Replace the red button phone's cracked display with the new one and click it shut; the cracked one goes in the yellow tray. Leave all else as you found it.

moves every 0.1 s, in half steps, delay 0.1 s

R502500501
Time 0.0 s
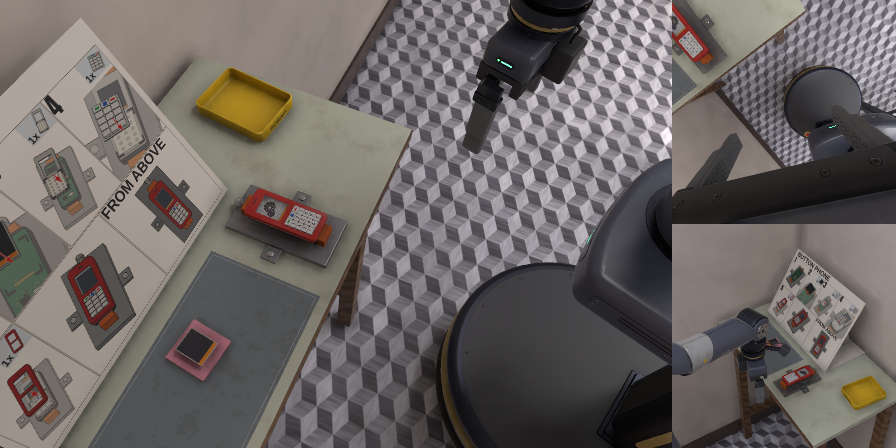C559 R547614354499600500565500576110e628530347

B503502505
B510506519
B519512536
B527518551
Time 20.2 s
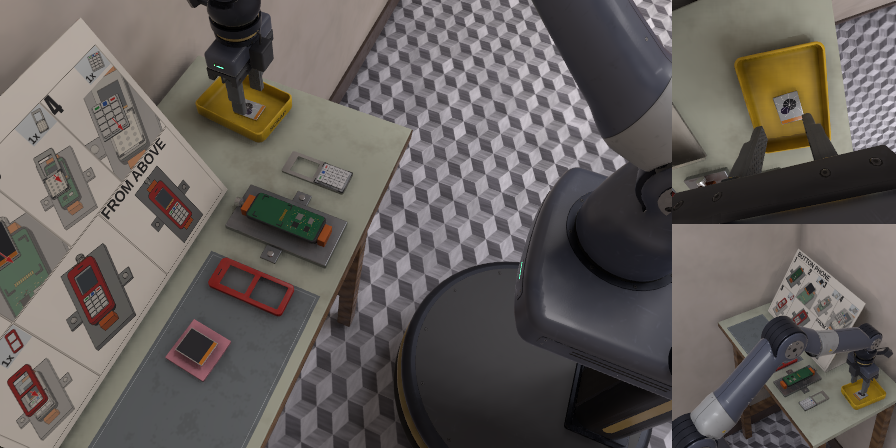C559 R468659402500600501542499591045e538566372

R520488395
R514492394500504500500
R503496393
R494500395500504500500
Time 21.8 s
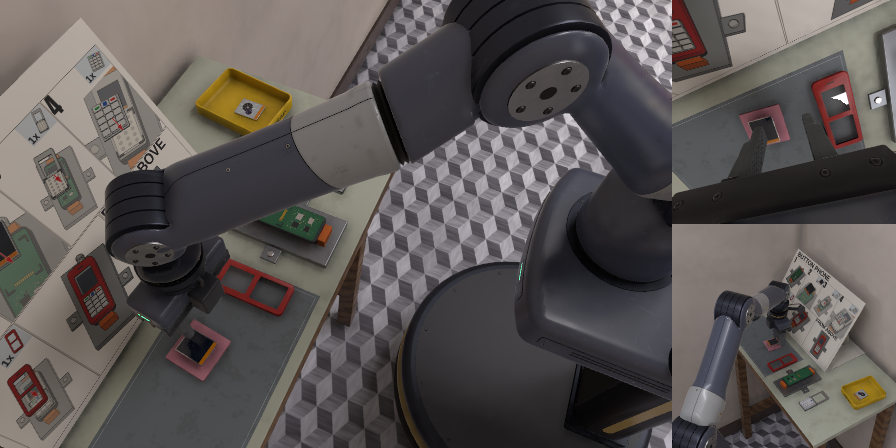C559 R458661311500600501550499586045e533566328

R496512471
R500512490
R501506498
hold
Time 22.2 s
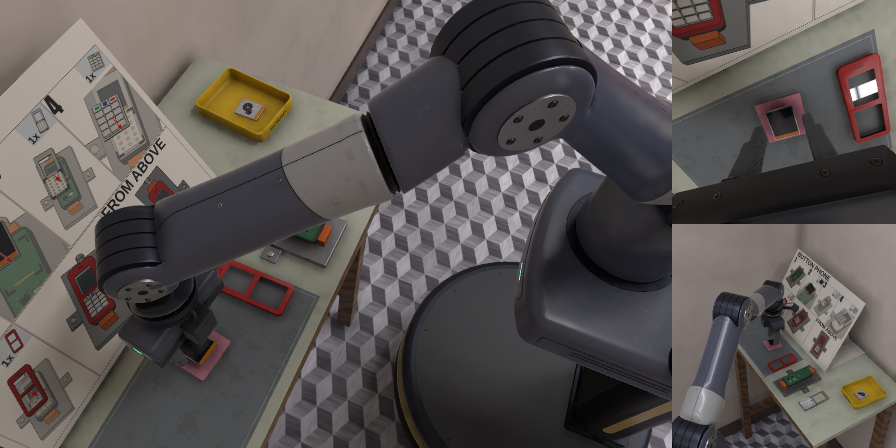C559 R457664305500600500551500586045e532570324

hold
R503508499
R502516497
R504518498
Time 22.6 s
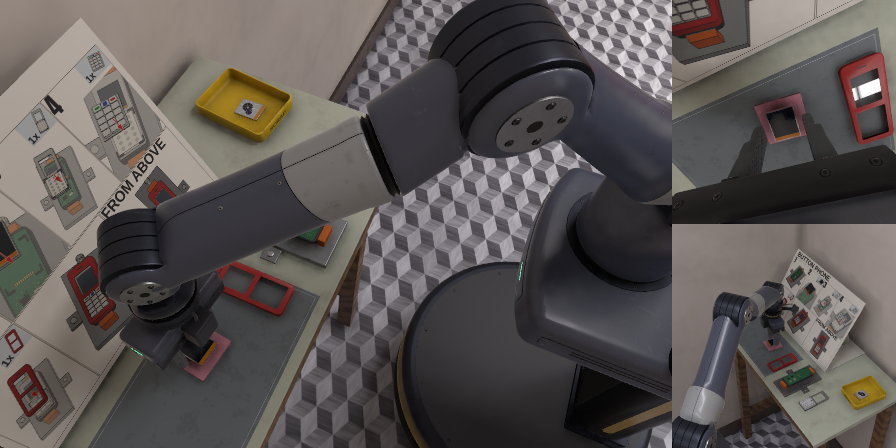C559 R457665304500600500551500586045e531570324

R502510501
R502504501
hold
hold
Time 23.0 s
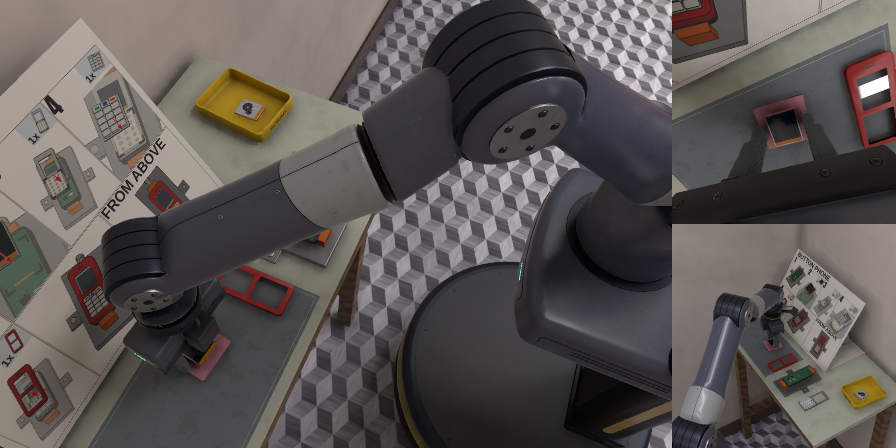C559 R457668304500600500551500586045e530572324

R502498501500502500478
hold
hold
hold
hold
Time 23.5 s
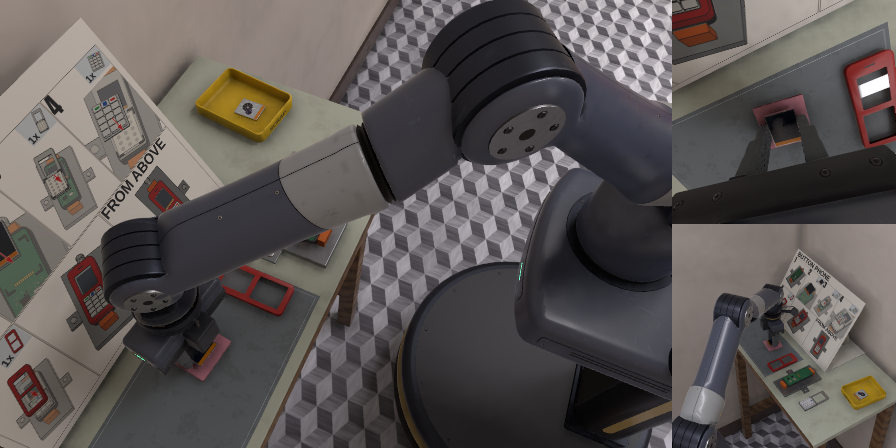C559 R457668304500600500552500586034e530572324

hold
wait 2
R503488502
R505476506
R511464522500498500500
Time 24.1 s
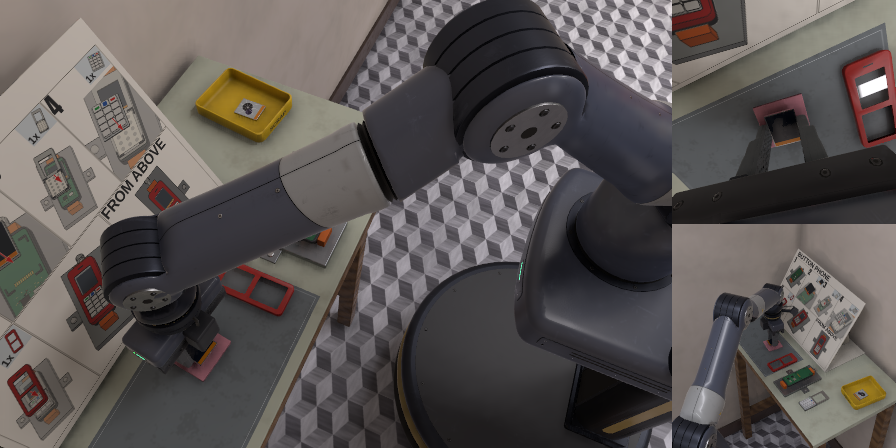C559 R457666304500600500552500586033e531571324

R521460543500496500500
R533468569500496500500
R542480587500494500500
R546486596500492500500
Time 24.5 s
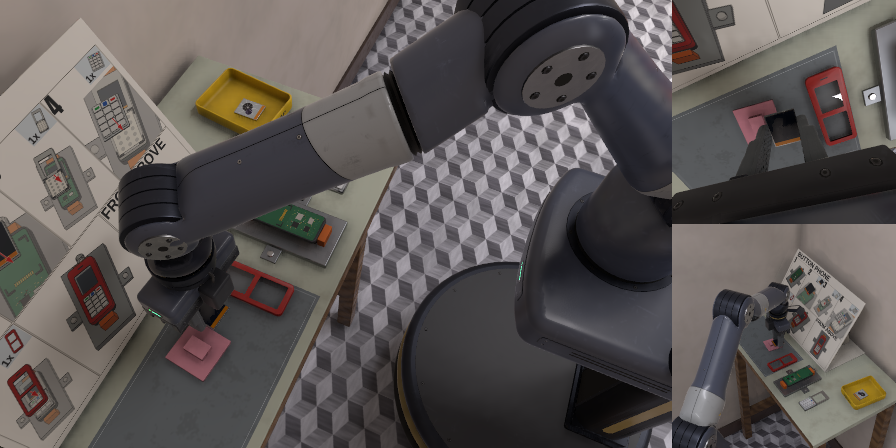C559 R462660316500600500549500587033e535563329

R547488598500492500500
R546488596501494498500
R546488596503494499500
R543494593502494501500
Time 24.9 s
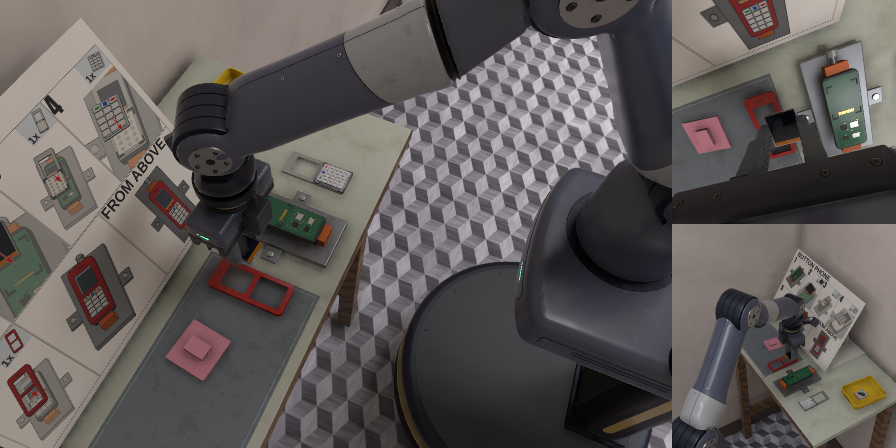C559 R472657337500600500544500590033e542555339

R542502584500494500500
R528514555
R515524527
R506524509
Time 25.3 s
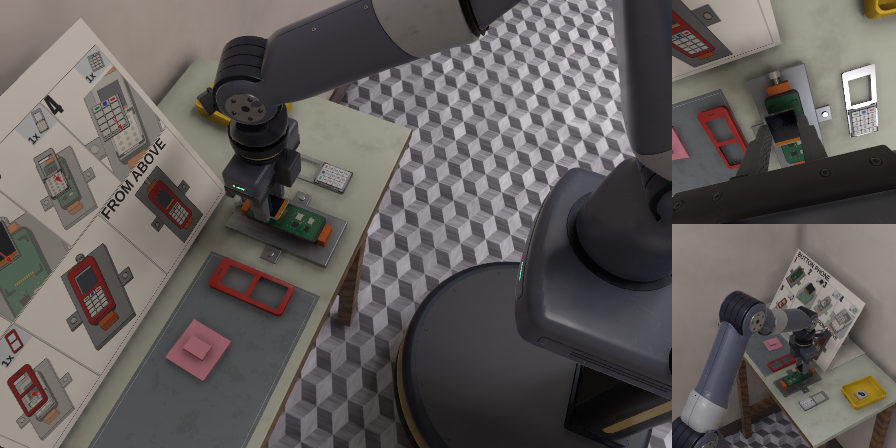C559 R478659352500600500541500591033e547551347

R502516504
hold
hold
R503498499
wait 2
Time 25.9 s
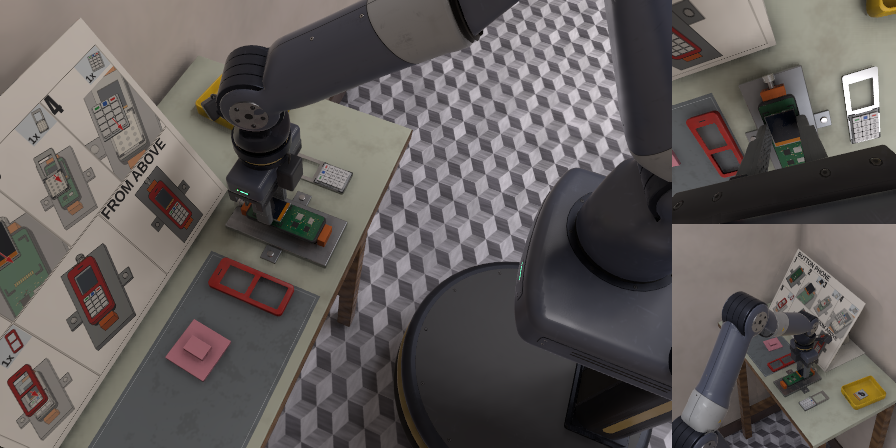C559 R479662353500600500541500591033e545552348

R502500501
R502502501500498500500
R502504501
R502504501
hold
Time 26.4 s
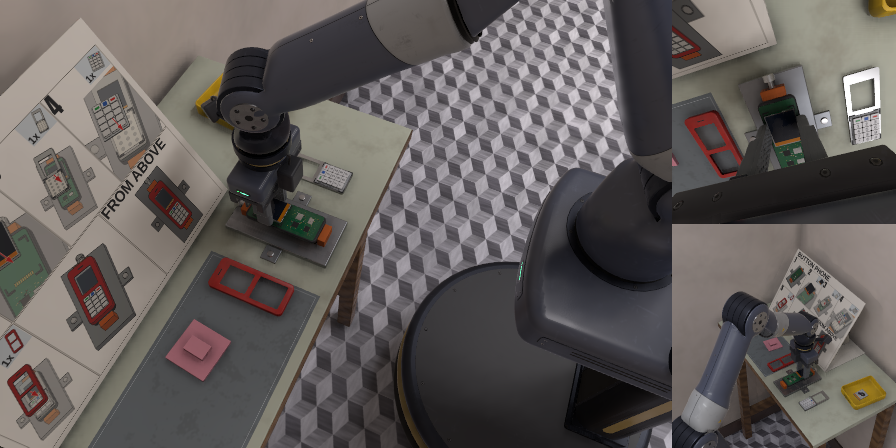C559 R479663353500600500541500591033e545552348

R502502501
hold
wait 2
R502500501502500501510
R502500501502500501508
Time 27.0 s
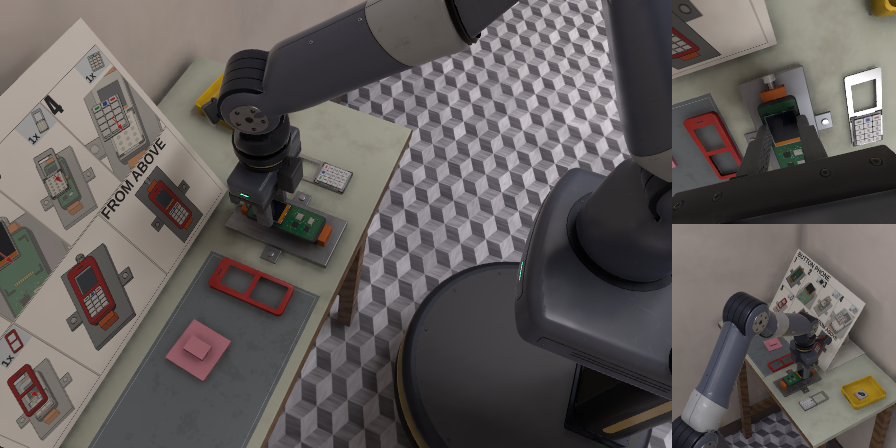C559 R479664353500600500540500591033e545553348

hold
hold
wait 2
R503490499
R503480502500500500511
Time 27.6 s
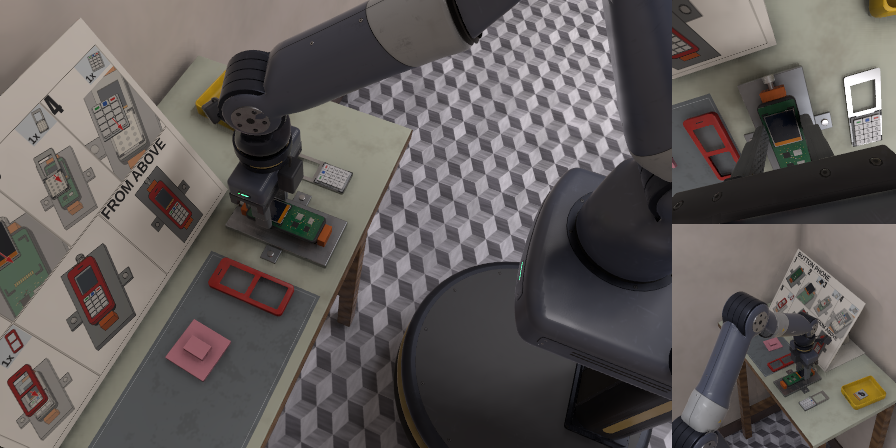C559 R479664353500600501541499591041e545552348

R511468512
R521464526
R537482549
R550504568
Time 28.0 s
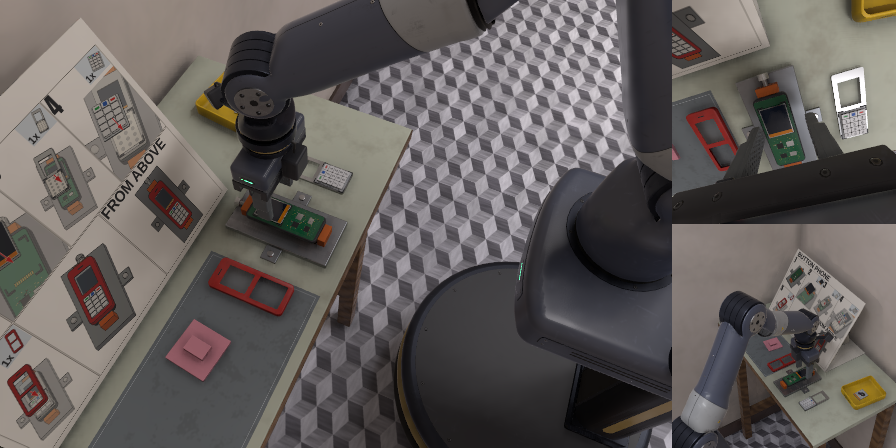C559 R481658356500600501541499591052e549549348

R556516574
R550520568
R538524550500502500500
R523526530
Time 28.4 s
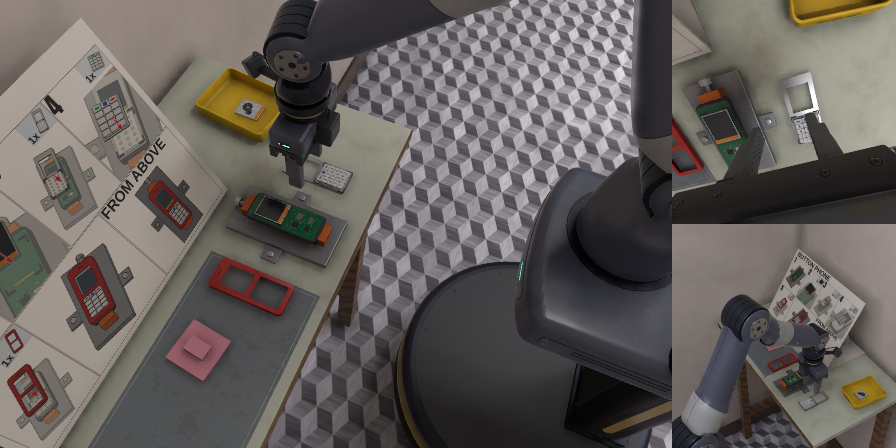C559 R491661371500600501540500591052e554547355

R511522512
R507516505
hold
hold
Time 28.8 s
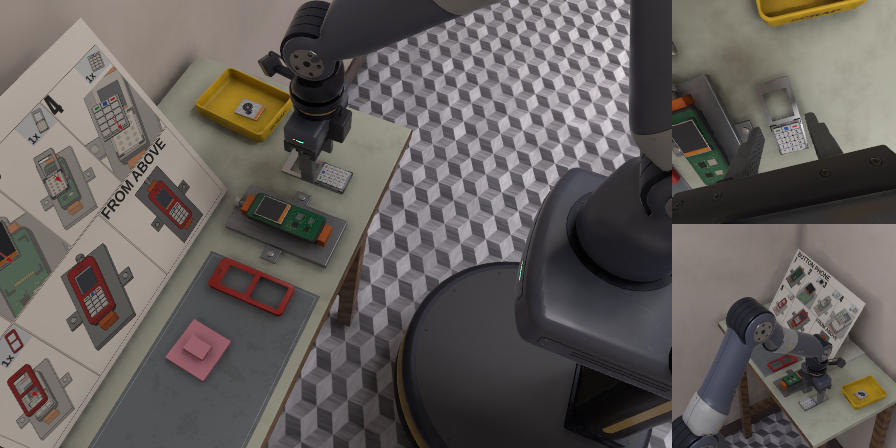C559 R494665375500600500541500591052e553548358

hold
R500508500
R500518500
R502520501
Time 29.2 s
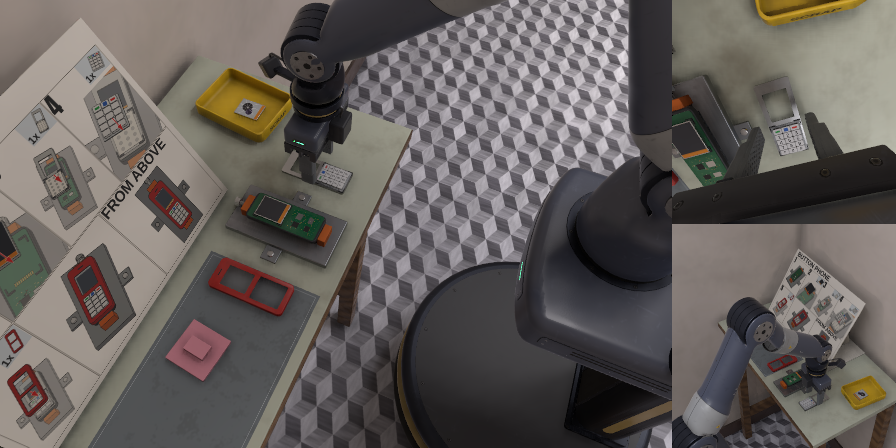C559 R494667375500600501541500591052e552548358

R502518501
R502514501
R502508501
hold
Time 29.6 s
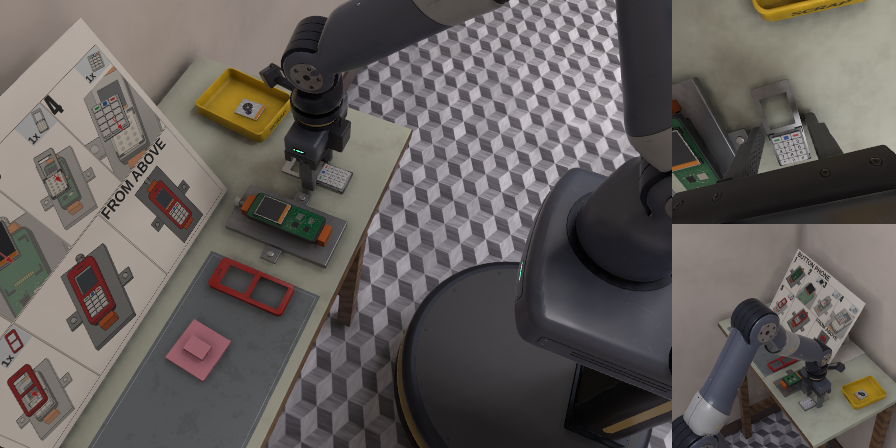C559 R494671375500600501541500591052e550550359

hold
R503500499500500500479
hold
hold
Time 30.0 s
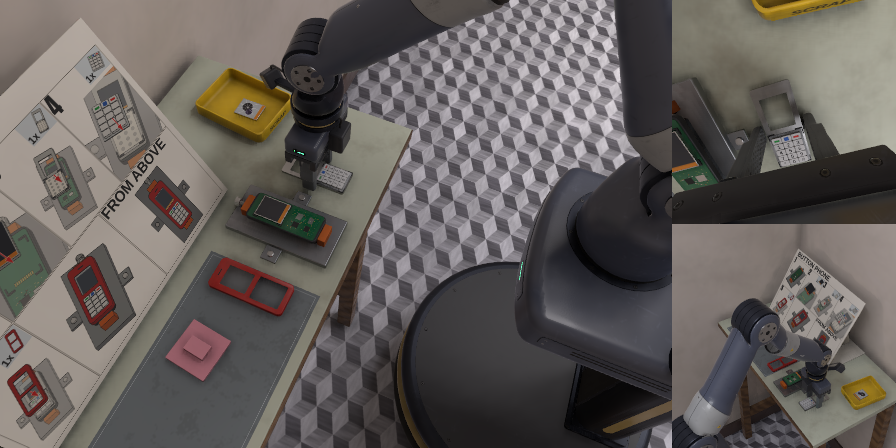C559 R494671375500600500541500591043e550550359

hold
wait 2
R502490501
R500478500
R496458492
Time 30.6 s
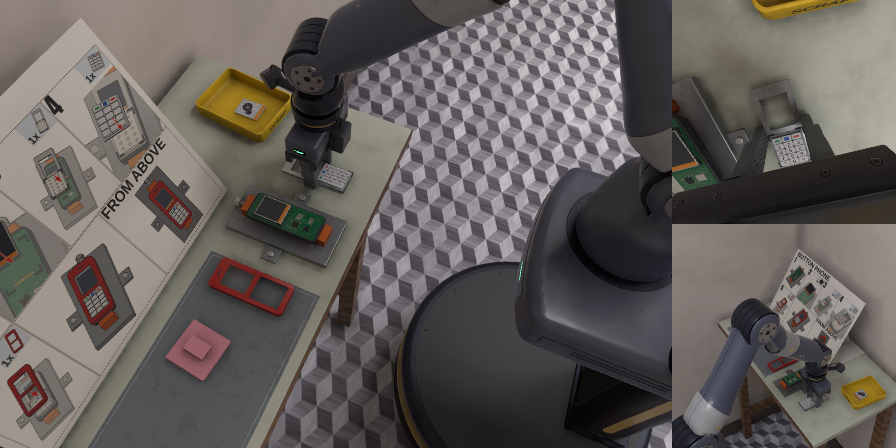C559 R495671375500600500541500591041e550550359

R491444477
R477446448
R467464424
R460478413
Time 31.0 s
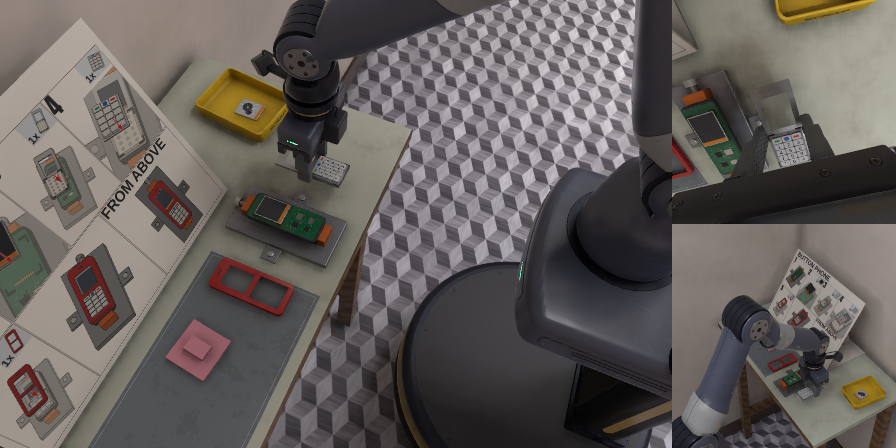C559 R492661369500600501541500591041e554546354

R463488416
R476506443497500501500
R488520468
R498522489
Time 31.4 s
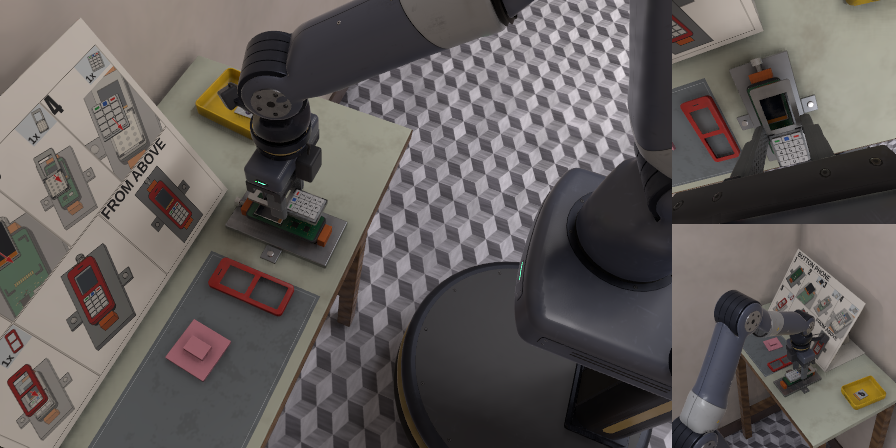C559 R484658352500600501541499591041e551548347

R499514497
R502506501
hold
hold
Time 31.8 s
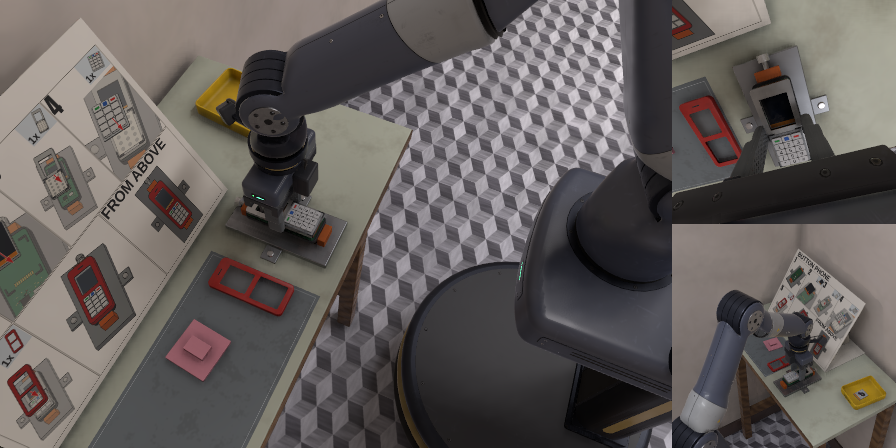C559 R483662351500600500541500591041e549549347

R502502501
R502504501
R502506501
R502504501
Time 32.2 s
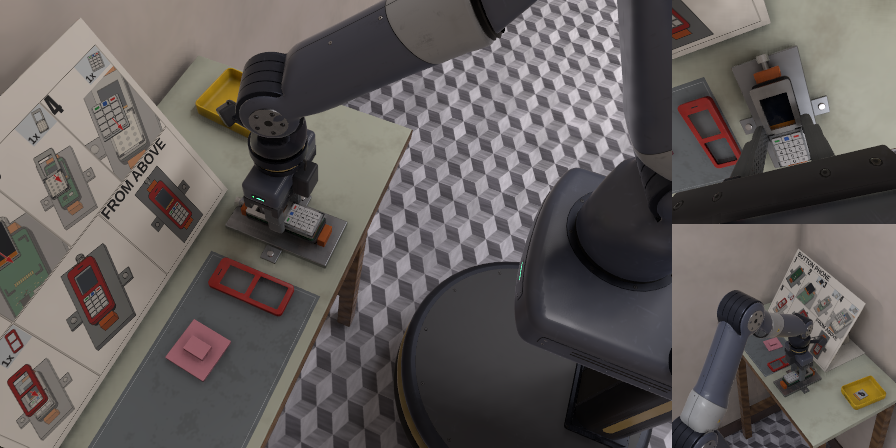C559 R483663351500600500541500591041e548550347

hold
hold
R503506499
R503512499
R503516499
